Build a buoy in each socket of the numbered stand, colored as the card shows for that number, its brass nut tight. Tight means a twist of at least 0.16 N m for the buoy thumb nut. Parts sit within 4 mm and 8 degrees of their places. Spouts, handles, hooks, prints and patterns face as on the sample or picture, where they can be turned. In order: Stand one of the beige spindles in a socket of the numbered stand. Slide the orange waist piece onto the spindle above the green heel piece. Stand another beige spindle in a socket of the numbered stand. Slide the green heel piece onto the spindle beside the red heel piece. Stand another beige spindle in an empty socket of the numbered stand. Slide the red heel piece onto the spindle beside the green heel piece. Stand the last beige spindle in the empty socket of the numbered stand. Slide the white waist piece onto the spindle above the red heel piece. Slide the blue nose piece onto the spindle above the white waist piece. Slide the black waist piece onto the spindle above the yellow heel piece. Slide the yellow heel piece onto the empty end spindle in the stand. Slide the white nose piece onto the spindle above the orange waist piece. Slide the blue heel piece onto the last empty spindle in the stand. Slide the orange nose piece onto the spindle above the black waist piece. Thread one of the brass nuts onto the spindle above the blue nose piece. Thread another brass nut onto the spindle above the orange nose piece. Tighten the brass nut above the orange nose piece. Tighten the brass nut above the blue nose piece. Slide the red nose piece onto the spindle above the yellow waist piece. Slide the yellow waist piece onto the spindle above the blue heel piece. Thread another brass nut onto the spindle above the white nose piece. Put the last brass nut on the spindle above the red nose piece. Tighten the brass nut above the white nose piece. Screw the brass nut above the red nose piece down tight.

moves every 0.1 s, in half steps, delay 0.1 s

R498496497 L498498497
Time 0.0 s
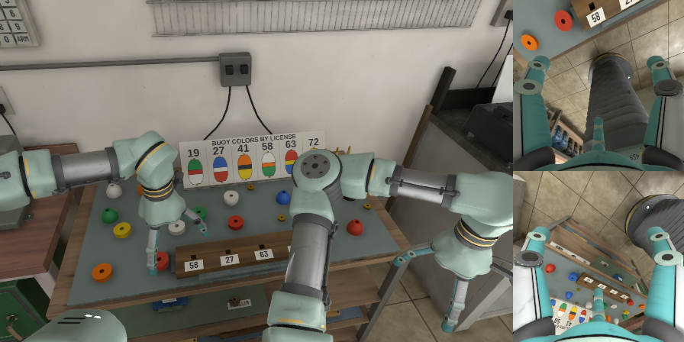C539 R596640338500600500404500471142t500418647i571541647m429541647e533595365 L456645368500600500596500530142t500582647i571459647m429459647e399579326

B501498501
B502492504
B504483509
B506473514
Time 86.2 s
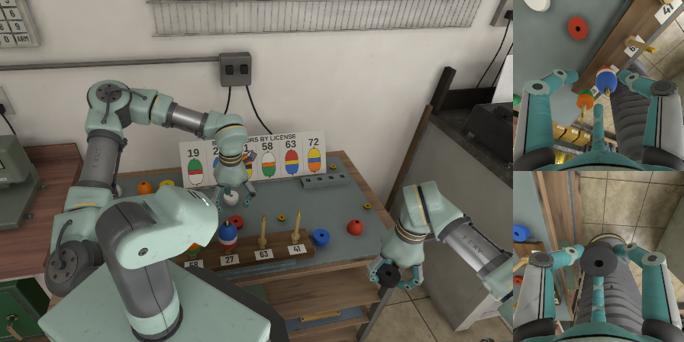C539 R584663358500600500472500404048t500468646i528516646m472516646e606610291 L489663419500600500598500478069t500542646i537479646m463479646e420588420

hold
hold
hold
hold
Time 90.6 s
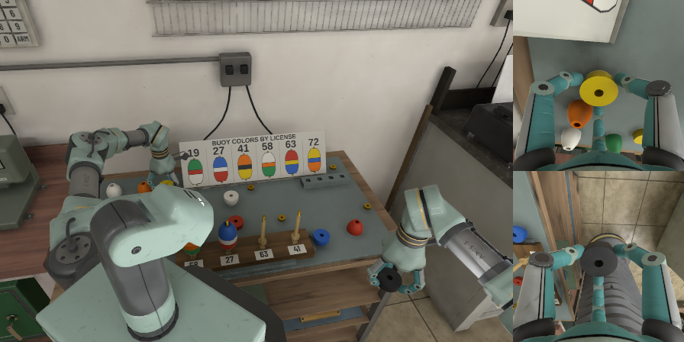C539 R584663357500600500471500404048t500468646i528516646m472516646e605610289 L420708484500600500584500446054t500535646i530483646m469482646e392625423

L500492497t500470488i466520481m535520482
L502476496t500466483i460523473m540523474
L510454490t500469485i463522476m537521477
L534434479t500472487i466520479m535520480
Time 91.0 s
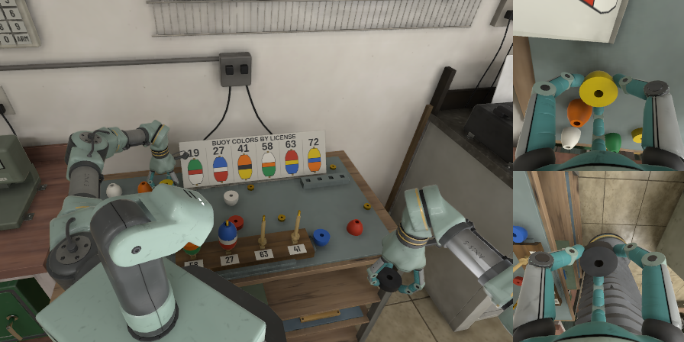C539 R584663357500600500471500404048t500468646i528516646m472516646e605610289 L420707484500600500584500446048t500532645i527484646m472484645e392625423

L560424463t500474489i468520481m533519482
L583426452t500475490i469519483m532518483
L593432445t500476490i470519483m531518483
L601442442m531517484
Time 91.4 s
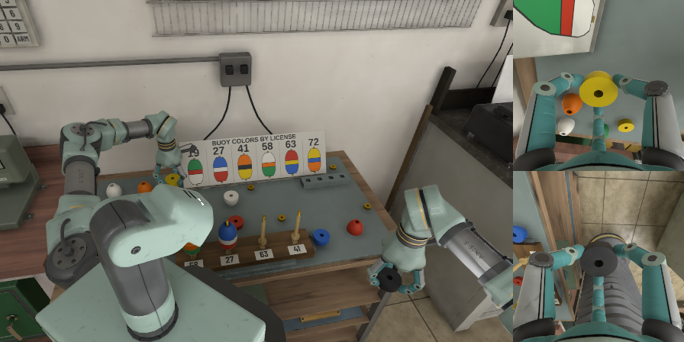C539 R584663357500600500471500404048t500468646i528516646m472516646e605610289 L431694478500600500584500446048t500532645i527483646m472484646e390618422

L603446441i471518484
L607450440
L606452438
L606456438
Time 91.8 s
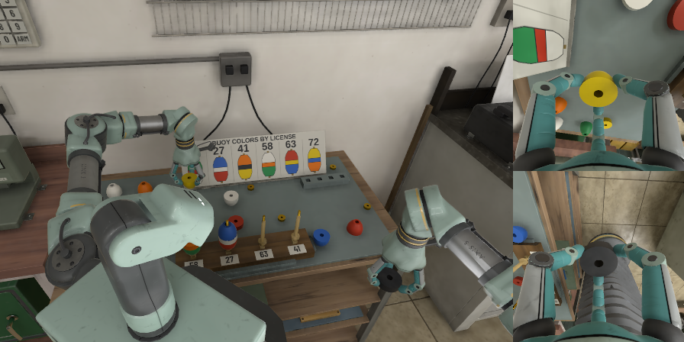C539 R584663357500600500471500404048t500468646i528516646m472516646e605610290 L450685468499600500584501446048t500532645i527484646m472484646e395612423

L606456438e570468512
L607458440t500477491m530517484
L607460437
L607460437
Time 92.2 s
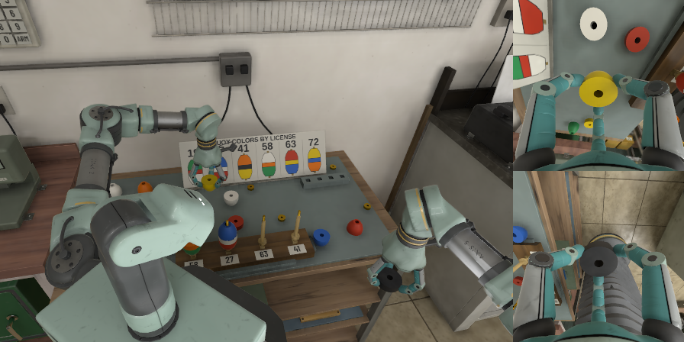C539 R584663357500600500471500404048t500468646i528516646m472516646e605610289 L469678457499600500584501446048t500532645i527484646m472484646e406606425

L607460437
L607462440
L607464440
L606464438m530517485
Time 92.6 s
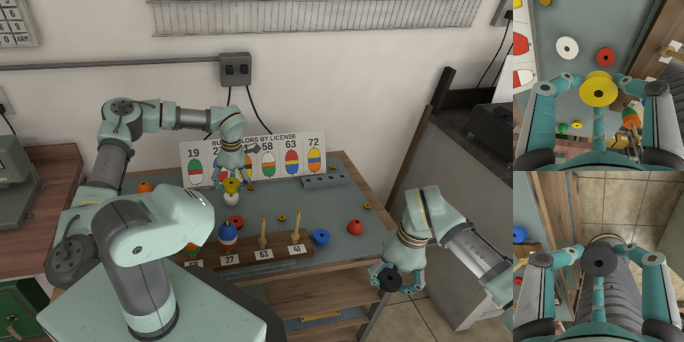C539 R584663357500600500471500404048t500468646i528516646m472516646e605610289 L488671446499600500584501446048t500532646i527484646m472484646e420602426

L607464437
L607464437i472518485
L607464437
L606466438
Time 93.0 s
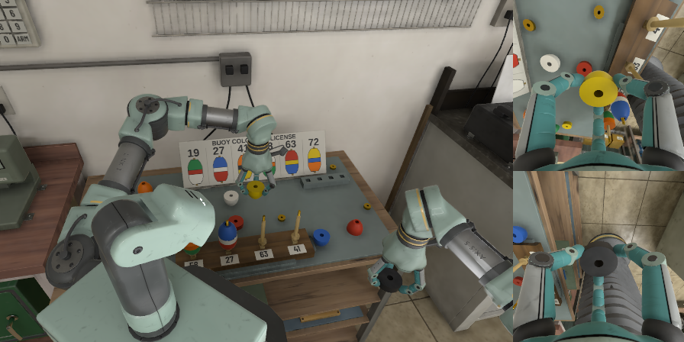C539 R584663357500600500471500404048t500468646i528516646m472516646e605610289 L511665434499600500584501446048t500532646i527484646m472484646e442597423

L606468438
L603470441
L598474444
L580480454
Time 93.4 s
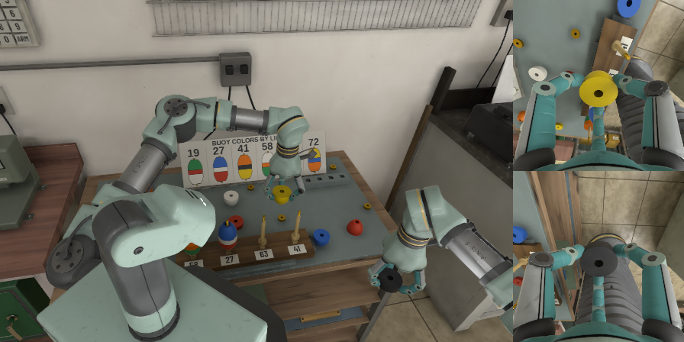C539 R585663357500600500471500404048t500468646i528516646m472516646e605610289 L527660425499600500584501446048t500532646i527484646m472484646e455595418

L558488464
L534496479
L516500489
L504502495
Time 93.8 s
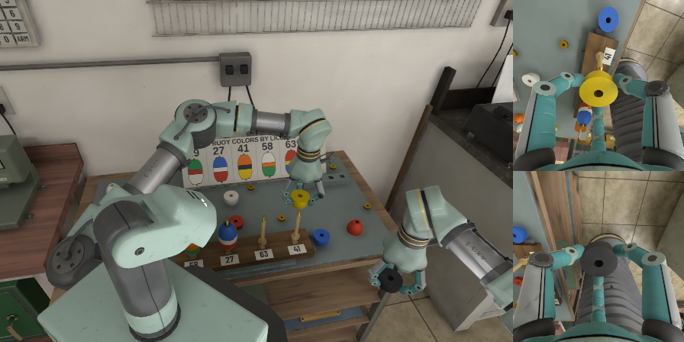C539 R585663357500600500471500404048t500468646i528516646m472516646e605610290 L538659419499600500584501446048t500532646i527484646m472484646e468595412

L500500497
hold
hold
hold
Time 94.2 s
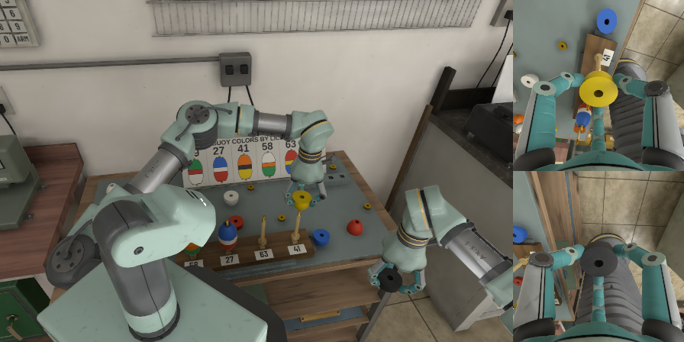C539 R584663357500600500471500404048t500468646i528516646m472516646e605610290 L539659419499600500584500446048t500532646i527484646m472484646e469596412

hold
hold
hold
L493498500
L491498501
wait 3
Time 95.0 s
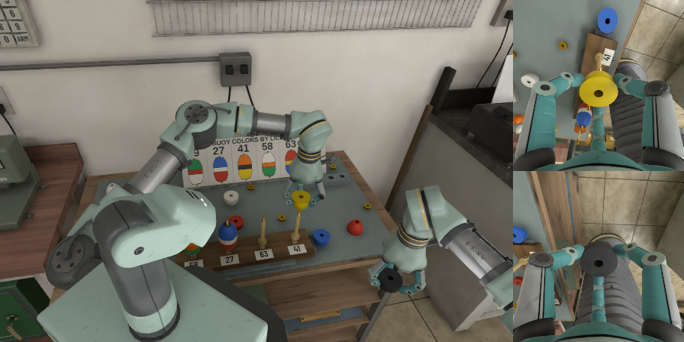C539 R584663357500600500471500404048t500468646i528516646m472516646e605610289 L538659419499600500584500446048t500532646i527484646m472484646e468596412

L497514500
L498530501
L498544501
L497546500
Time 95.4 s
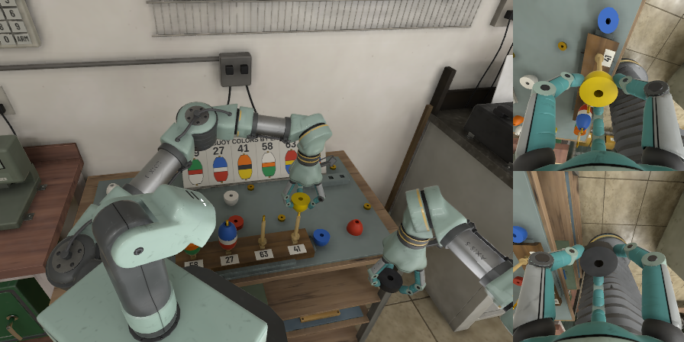C539 R584663357500600500471500404048t500468646i528516646m472516646e605610289 L539663419499600500584500446048t500532646i527484646m472484646e468597413

L496562498
L494580499
L494598499
L497600500
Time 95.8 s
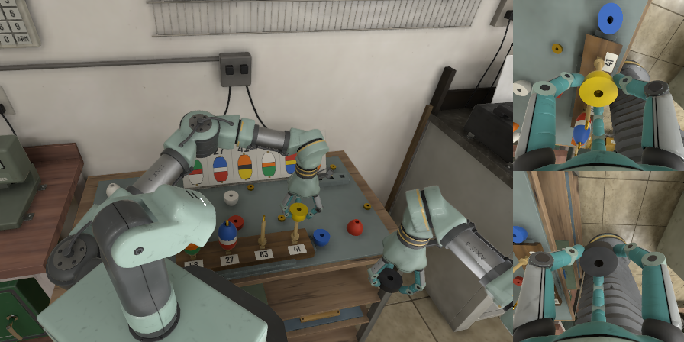C539 R584663357500600500471500404048t500468646i528516646m472516646e605610289 L538675419499600500584501446048t500532646i527484646m472484646e469603415

L497588500
L499570498
L496546498
L496528498t500483494i478513490m523513490
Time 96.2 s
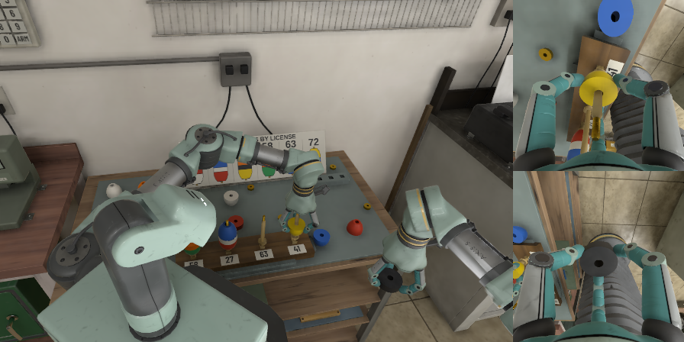C539 R585663357500600500471500404048t500468646i528516646m472516646e605610289 L539690420499600500584500446048t500532646i527484646m472484646e470614416

Lt500494499i492505498m508505498
L497502500t500501500i501500500m499500500
Lt500502500i502499500m499499500
R495498503 L497496500500498500500t500503500i502498500m498498500
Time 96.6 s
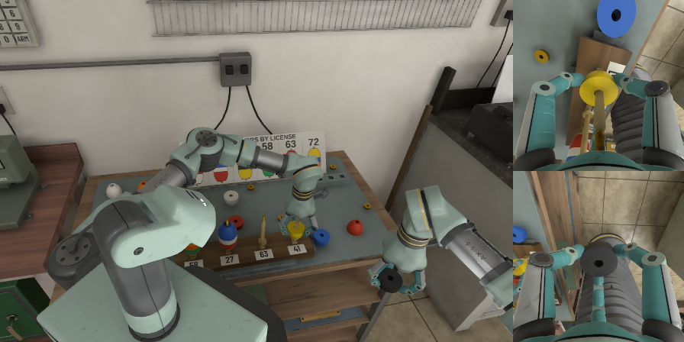C539 R584663356500600500471500404048t500468646i528516646m472516646e605610289 L538693419500600500584500446052t500534646i529483646m470483646e470616417

R485498517 L497478500t500503500i503498500m497498500
R471498535 L496450498t500512500i511494500m490494500
R453496559 L493414500500496500500t500510500
R437498578 L485390503t500503500i504498500m497498500
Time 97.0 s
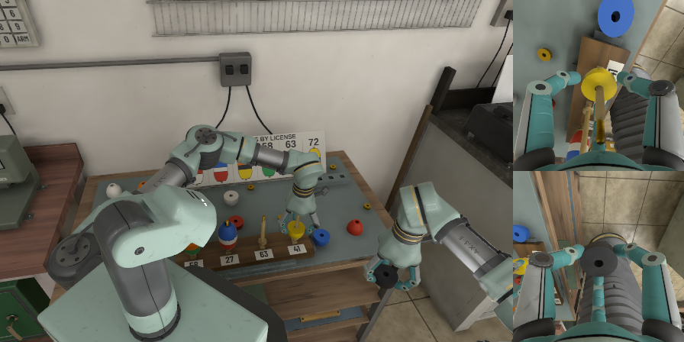C539 R582664360500600500471500404048t500468646i528516646m472516646e605610293 L539688419499600500584500447067t500542646i535479646m464479646e470614416

R429498594t501520492i476487490m523484489 L472376509500494500500
R423498600 L459378514
R422498601 L436390520499496498500
R422498601 L415412528500496500500
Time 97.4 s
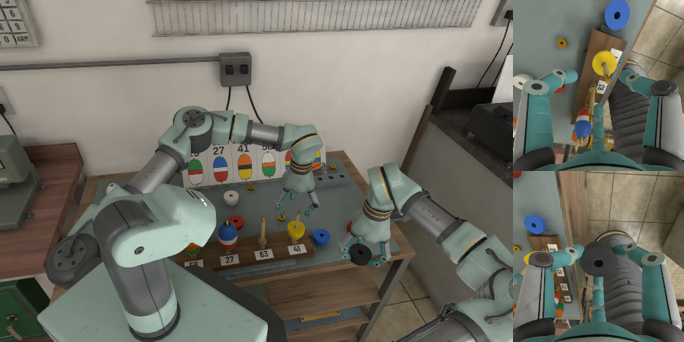C539 R568664379500600500471500404048t500468646i528516646m472516646e598609316 L532665422500600500586500449069t500542646i537478646m463479646e462598416

R423498600 L393444535500494500500
R423498600 L382476541
R423498600 L376504542500496500500
R423498600 L376520545500496500500
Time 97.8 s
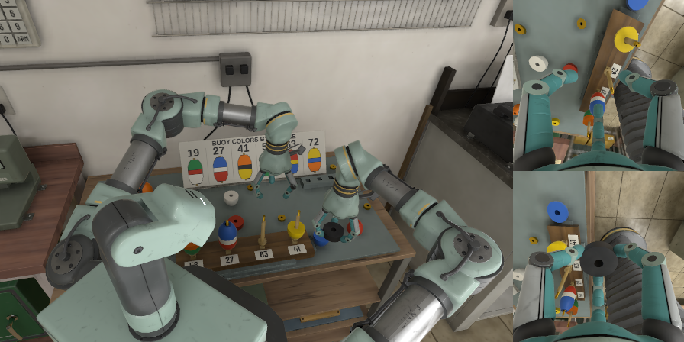C539 R556664395500600500471500404048t500468646i528516646m472516646e590608330 L515659428500600500587500452069t500542646i537479646m463479646e448593420

R427498597 L376528542500494500500
R431500590 L378528541
R444498573 L379528540500496500500
R459498553 L378528541501496502500
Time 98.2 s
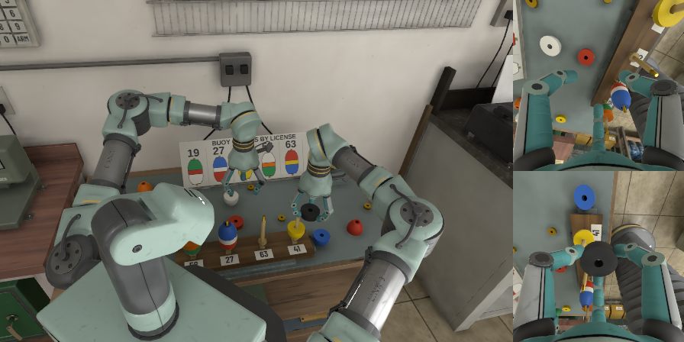C539 R543664413500600499471499404048t500468646i528516646m472516646e574608347 L493664436501600500589500454069t500542646i537479646m463479646e426596424

R476496532 L379528540500494503500
R485498517 L379528540500494503500
R495498506 L382526541
L380526542500496500500
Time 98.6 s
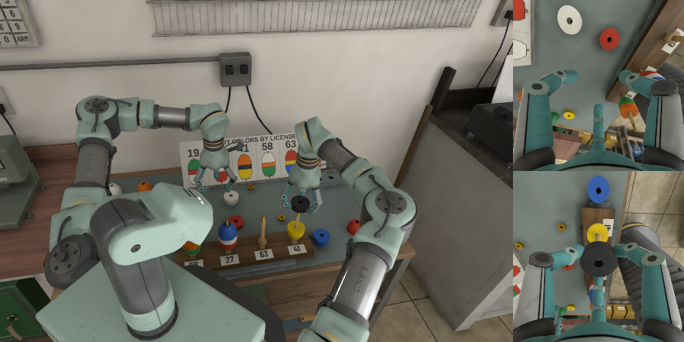C539 R538664419500600500471500404048t500468646i528516646m472516646e566608353 L471669444500600500590500457069t500542646i537479646m463479646e407600423

L380526542500496500500
L379528540500494500500
L379528540501494502500
L379528540
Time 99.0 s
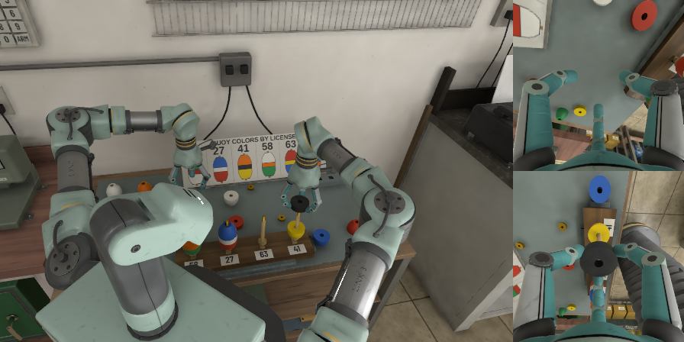C539 R538664419500600500471500404048t500468646i528516646m472516646e565608354 L450675451501600499591499459069t500542646i537479646m463479646e390605419

L380526542501496502500
L380526542501496502500
L380526542501494502500
L379528540
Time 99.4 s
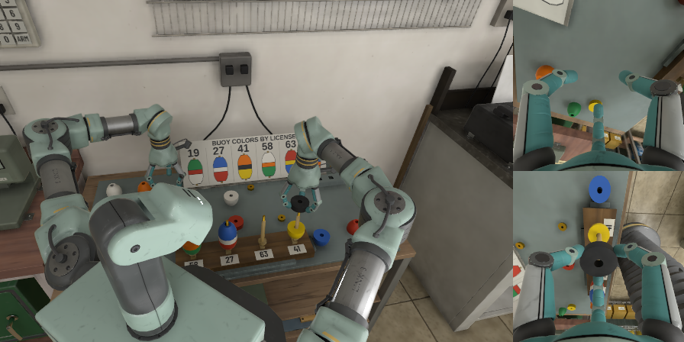C539 R538664419500600500471500404048t500468646i528516646m472516646e565608354 L428680459500600500592500462069t500542646i537479646m463479646e377611414

Rt501520492i477486490m524486489 L379526540500496500500
L379526540500496500500e467540481
L380526542e478532486
L379528540501494502500
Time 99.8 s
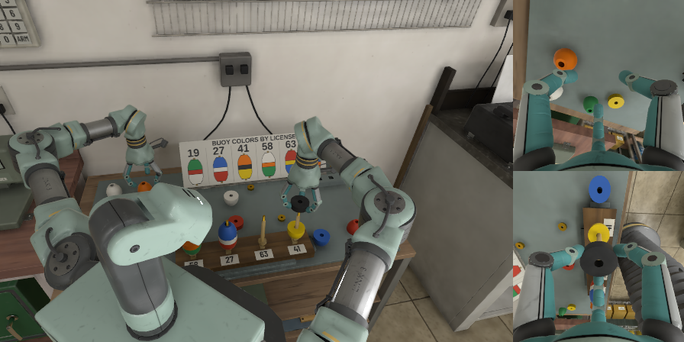C539 R538664419500600500471500404048t500468646i529516646m472516646e565608354 L406685467500600499593499464069t500542646i537479646m463479646e368616409

L382528541
L382526541501494502500
L384530540501496502500
L391532537501496502500
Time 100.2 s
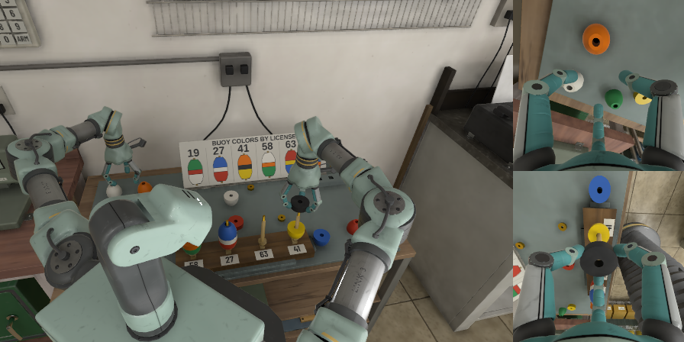C539 R538664419500600500471500404048t500468646i529516646m472516646e565608354 L385691475500600499595500467069t500542646i537479646m463479646e366621407

L413530529503496500500
L436526520
L464518511
Rt501520492i475487489m523484489 L482512503501498502500
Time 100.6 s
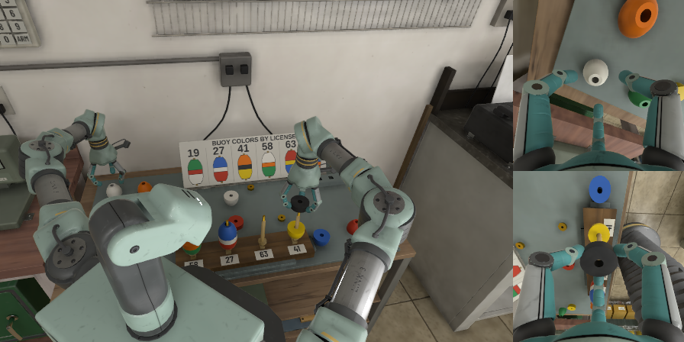C539 R538664419500600500471500404048t500468646i529516646m472516646e565608354 L369697480500600500595500470069t500542646i537479646m463479646e369624410

L496506498
hold
hold
hold
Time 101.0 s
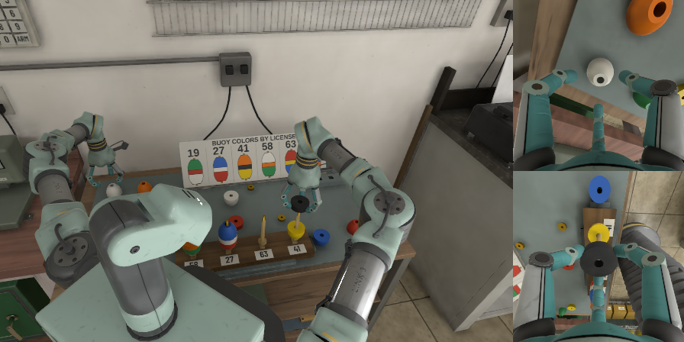C539 R538664419500600500471500404048t500468646i528517646m472516646e565608353 L368699481500600500595500470069t500542646i537479646m463479646e371625411

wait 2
L502494496
R502498496 L505492494
hold
L504494492
R501496494
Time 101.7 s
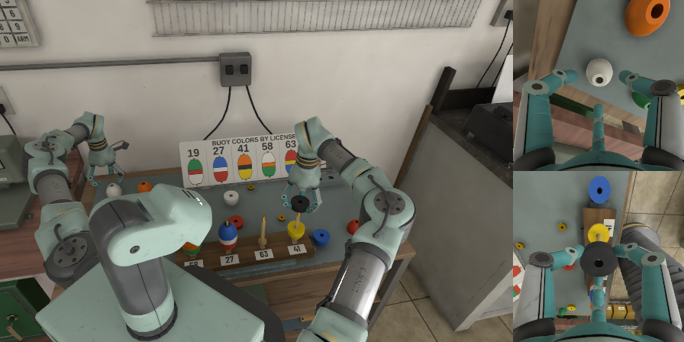C539 R539664419500600500471500404048t500469646i528517646m472516646e566608353 L369699481500600500595500470069t500542646i537479646m463479646e370625411

hold
Rt501520492i476486490m524485489
R500498497 L502498496
R500512497 L502512496
R502528496 L501532494
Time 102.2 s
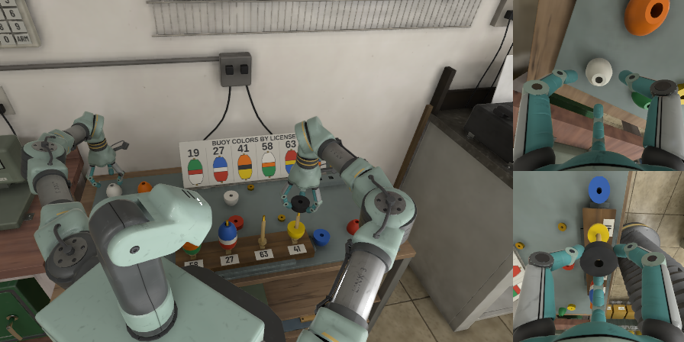C539 R539664419500600500471500404048t500469646i528516646m472516646e566608353 L369699481500600500595500470069t500542646i537479646m463479646e370625411

R502542496 L501554494
R502544496 L501564494
R500558497t501519493i477486490m523485490 L502558496
R500574497 L499540496t500498500i498501500m502501500
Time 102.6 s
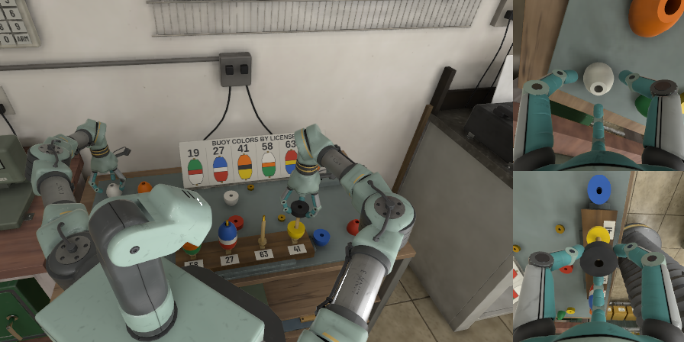C539 R539671419500600500471500404048t500469646i528516646m472516646e567612354 L369707480500600500595500470069t500542646i537479646m463479646e372628412

R499580496 L500520497t500490500i491505500m509505500
R502570496 Lt500494499i492505499m507504499
R499548496 Lt500499500i499501500m501500500
R500530497t501516494i480489492m519488492 L501496494500498500500t500496500i496502500m503502500
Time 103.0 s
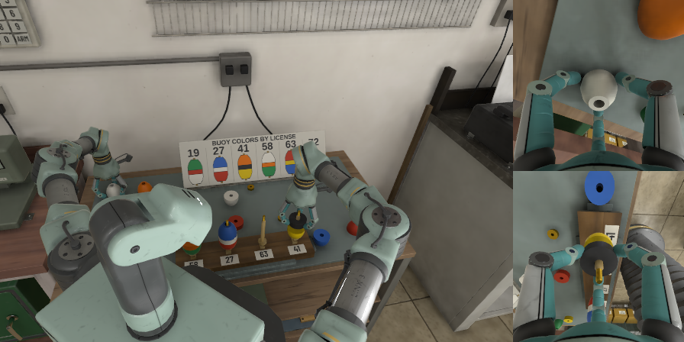C539 R539684419500600500471500404048t500468646i528516646m472516646e568621354 L369713481500600500595500470056t500536646i531482646m469482646e373631413

R499514496t500507498i492495498m508495498 Lt500497501i497502501m503502501
R500504497500498500500t500499500i501500500m499500500 L501494494t500496501
Rt500498500i502501500m499501500 L503478493500498500500t500497499i495503499m504503499
Rt500497500i502501500m498501500 L506456488500492500500t500483494i478513491m521512491
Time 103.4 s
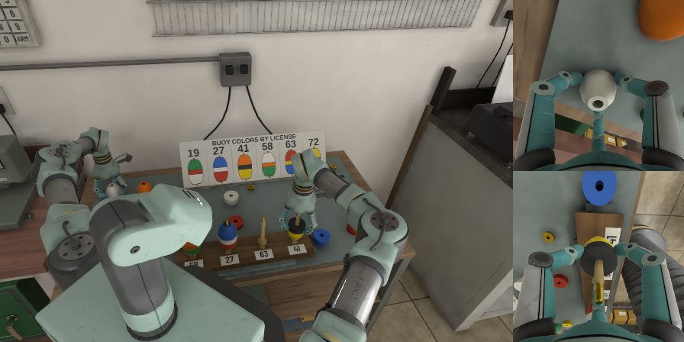C539 R539688419500600500471500404051t500467646i529517646m471517647e568624354 L369713481500600500596500471053t500534647i530483647m470483647e373631413

R500482497500494500500t500497500i503502500m497502500 L523428477500488500500t500472487i466519480m533519481
R502460496500486500500t500490500i508505500m491505500 L545410456500484500500t500474489i468518482m532518483
R505428497502474499500t500489500i509506500m490506500 L567408439500482500500t500476490i470517484m529517485
R508406497502468499500t500498500i502501500m498501500 L579414425500480500500
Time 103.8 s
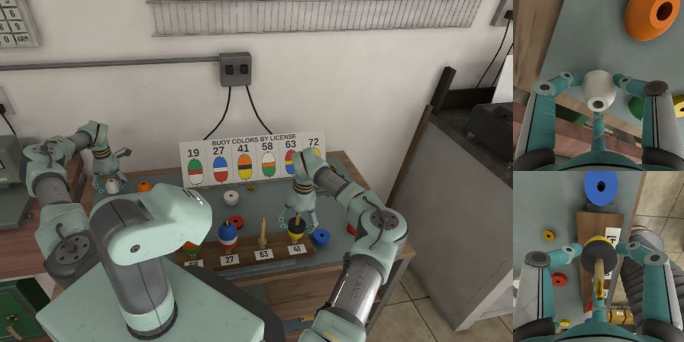C539 R539686419500600500475500403060t500462646i533519647m467519647e567622354 L372704477500600500597500477048t500532646i528484646m472484646e367626408

R517394500501464502500t500501500i500499500m501500500 L588428419500480500500t500477491i471517485m528517486
R532396504500462500500i498499500m502499500 L593436416499480498500i471516485
R553424509500462500500 L595442416499480498500
R570460512500462500500 L596446414497480500500
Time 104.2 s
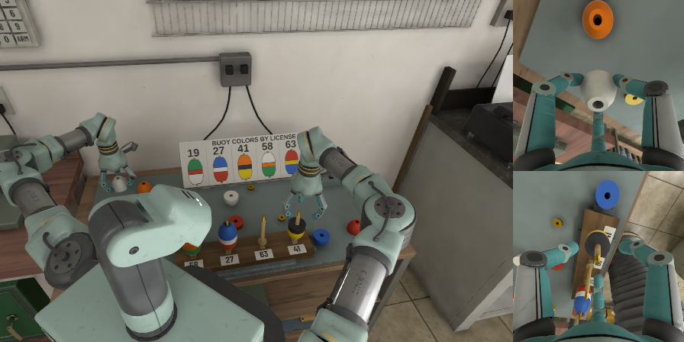C539 R542669420500600500496500400068t500458646i537521647m464521647e567610353 L387690464500600501599500489048t500532646i528484646m472484646e358624400

R578512514500462500500 L598450413498480501500
R579554516500460500500 L599452411498480501500
R566588510500460500500 L599456411499480498500t500478491i472516486m527516486e514482512
R549606507500460500500e504578512 L599458411499480498500e520472518
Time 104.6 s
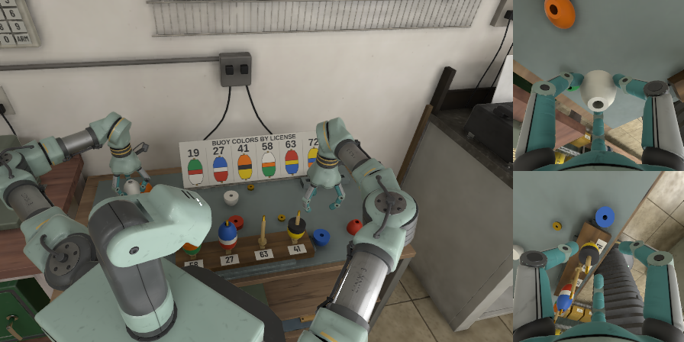C539 R556670423500600500523500403068t500458646i536521647m464521647e567612353 L406680447499600501600501503048t500532646i528484646m472484646e356623398

R531610503502462499500 L598458410499480498500e526472526
R518610502502462499500 L598460410499480498500e534468532
R509590499502466499500 L598460410499480498500
R503570498500472500500 L599460411499480498500
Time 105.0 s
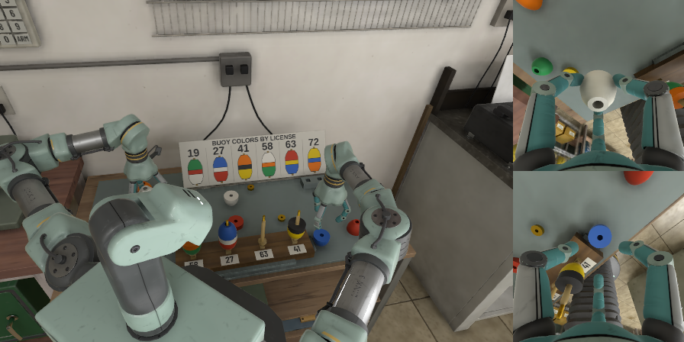C539 R562687424500600500543500410068t500458646i536521647m464521647e568622354 L422674434499600501599500514048t500532646i528484646m472484646e360620401

R502544496500482500500 L599460411497480500500
R500528497500490500500 L598462410497480500500
R500512497 L598466410499480498500
R499504496502498499500 L596468414500480500500
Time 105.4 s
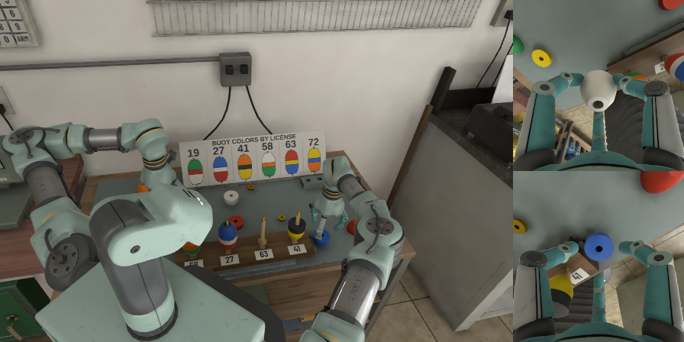C539 R562698424500600499555500416068t500458646i536521647m464521647e567628355 L439668419499600500597501526048t500532646i528484646m472484646e370612409

L582476426499482498500
R499496496 L565484440499484498500
L542494459499488498500
L524500476
